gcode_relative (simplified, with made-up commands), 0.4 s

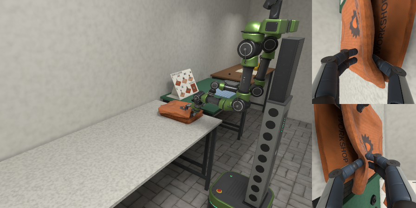R 543 -18 933, 73 35 -59, 62 3 79, 2, tips 0 -8 142, 12 11 145, -12 12 145. L 541 126 899, 76 -27 -59, -62 -3 -79, 27, tips 0 22 144, 12 -23 145, -12 -23 145. Base. Camera -389 1734 1670, 58 -73 -36, -77 -64 3

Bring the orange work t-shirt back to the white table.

T1 G91 G1 X0.0 Y0.0 Z0.0 A0.0 B0.0 C0.0 S0.0
T2 G91 G1 X-3.2 Y-0.2 Z-1.5 A0.0 B0.0 C0.0 S27.3
T2 M100 (thumb) 0.0 -3.8 0.0
T2 M100 (index) 0.0 4.1 -0.3
T2 M100 (middle) 0.0 4.1 -0.3
